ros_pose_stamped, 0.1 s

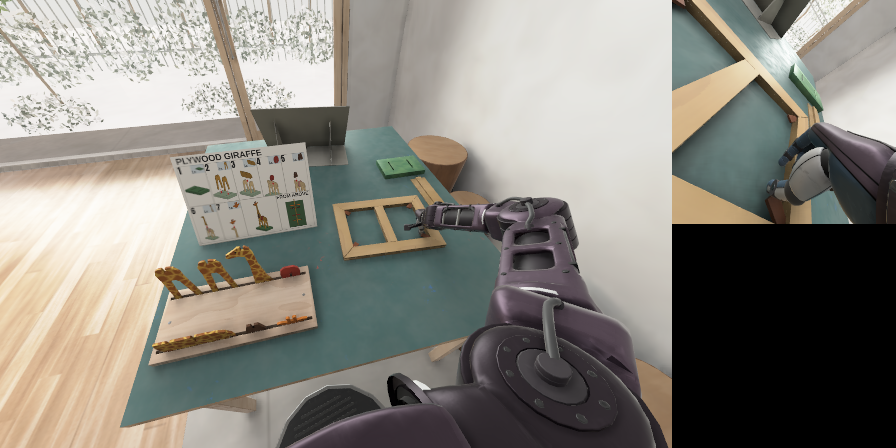R 489 -534 818, -3 -18 -98, 89 -45 6, 11, tips 13 23 105, 12 57 106, 5 36 62, -8 34 55, -18 33 50. Base. Head -24 48. Camera 123 -36 1443, 61 -27 -75, -41 -91 0
pose: {position: {x: 0.4891, y: -0.5337, z: 0.8178}, orientation: {x: 0.848, y: 0.521, z: -0.060, w: 0.071}}
gripper: {position: 0.0110}
thumb: {thumb_x: 0.0127, thumb_y: 0.0229, thumb_z: 0.1049}
index: {index_x: 0.0125, index_y: 0.0566, index_z: 0.1057}
middle: {middle_x: 0.0051, middle_y: 0.0363, middle_z: 0.0622}
ring: {ring_x: -0.0082, ring_y: 0.0338, ring_z: 0.0553}
little: {little_x: -0.0179, little_y: 0.0329, little_z: 0.0500}
base: {forward: 0.0000, left: 0.0000, turn_left: 0.000}
head: {pan: -0.420, tilt: 0.839}

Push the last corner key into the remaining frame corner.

pose: {position: {x: 0.4862, y: -0.5354, z: 0.8189}, orientation: {x: 0.848, y: 0.521, z: -0.060, w: 0.071}}
gripper: {position: 0.0114}
thumb: {thumb_x: 0.0126, thumb_y: 0.0229, thumb_z: 0.1049}
index: {index_x: 0.0128, index_y: 0.0569, index_z: 0.1057}
middle: {middle_x: 0.0050, middle_y: 0.0366, middle_z: 0.0619}
ring: {ring_x: -0.0083, ring_y: 0.0339, ring_z: 0.0547}
little: {little_x: -0.0177, little_y: 0.0329, little_z: 0.0501}
head: {pan: -0.418, tilt: 0.839}
